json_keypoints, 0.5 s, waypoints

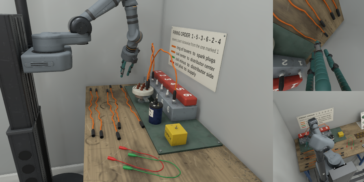R 483 220 149, -10 46 -88, -97 14 18, 43. Base. Camera 174 -991 515, 29 88 -37, 95 -31 3
{"arm": {"points": [495.0, 164.5, 255.2, 513.9, 215.2, 143.6, 452.6, 223.9, 154.9]}, "base": [0.0, 0.0, 0.000]}

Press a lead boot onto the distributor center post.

{"arm": {"points": [403.8, 163.5, 165.2, 436.4, 246.9, 79.4, 383.4, 269.8, 104.5]}, "base": [0.0, 0.1, 0.000]}
